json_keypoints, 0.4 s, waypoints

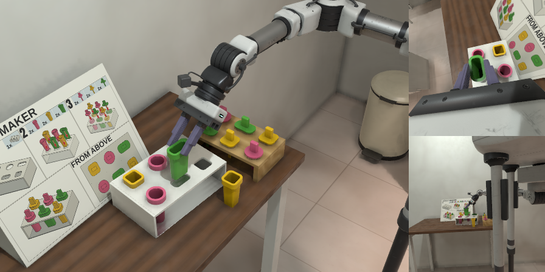R 346 688 189, -29 67 -69, 91 41 1, 32. Base. Camera -527 980 998, 71 -29 -65, -38 -92 -1
{"arm": {"points": [381.3, 608.0, 270.9, 322.7, 677.4, 188.3, 369.8, 698.6, 188.9]}, "base": [0.0, 0.0, 0.000]}

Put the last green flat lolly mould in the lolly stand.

{"arm": {"points": [384.3, 608.1, 243.0, 330.0, 678.8, 160.4, 365.5, 694.8, 159.9]}, "base": [0.0, 0.1, 0.000]}
